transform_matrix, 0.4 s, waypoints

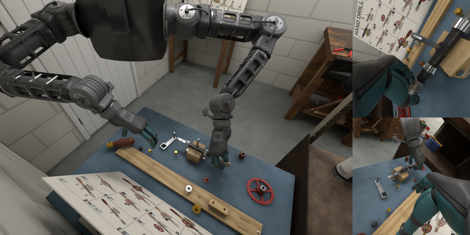R 424 92 151, 1 0 -100, 18 98 0, 96, tips 15 -12 123, 21 106 124, 4 106 125, -13 107 122. L 456 406 57, 24 43 -87, -87 49 0, 29, tips 15 -23 124, 24 -67 126, 6 -68 125, -10 -43 56. Base. Camera 751 230 614, -68 -1 -73, -3 100 1
right matrix: -0.984 0.178 0.011 0.424 0.178 0.984 0.003 0.092 -0.011 0.005 -1.000 0.151; gripper: 0.096; thumb: 0.015 -0.012 0.123; index: 0.021 0.106 0.124; middle: 0.004 0.106 0.125; ring: -0.013 0.107 0.122
left matrix: -0.424 -0.873 0.241 0.456 -0.760 0.488 0.430 0.406 -0.492 -0.001 -0.870 0.057; gripper: 0.029; thumb: 0.015 -0.023 0.124; index: 0.024 -0.067 0.126; middle: 0.006 -0.068 0.125; ring: -0.010 -0.043 0.056
base: 0.000 0.000 0.000

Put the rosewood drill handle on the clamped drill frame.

right matrix: -0.983 0.181 0.010 0.424 0.181 0.983 0.004 0.092 -0.009 0.005 -1.000 0.152
left matrix: -0.424 -0.873 0.240 0.456 -0.760 0.487 0.430 0.406 -0.492 0.000 -0.870 0.057; gripper: 0.037; thumb: 0.015 -0.021 0.125; index: 0.024 -0.073 0.126; middle: 0.006 -0.072 0.125; ring: -0.010 -0.040 0.065
